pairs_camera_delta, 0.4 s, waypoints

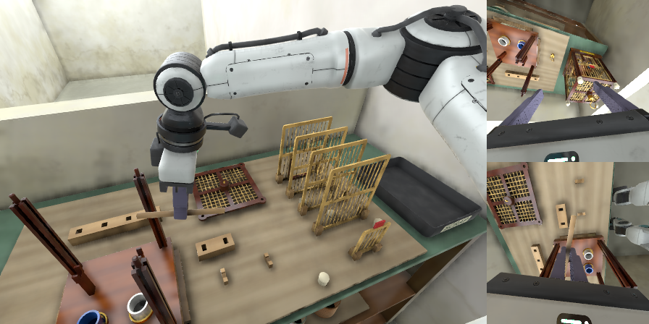R -124 94 453, -18 76 62, 9 64 -76, 11. L -461 128 94, -36 48 80, -70 43 -57, 128. Base. Head -25 37. Camera 588, 0 -80 -60

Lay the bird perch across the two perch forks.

R: position x=-131 y=+52 z=-14 rotation rx=+0.7 ry=-9.7 rz=-7.0 grip=-11 | L: position x=+0 y=+0 z=+0 rotation rx=+0.0 ry=+0.1 rz=+0.0 | base forward=+0 left=+0 turn_left=+0.0
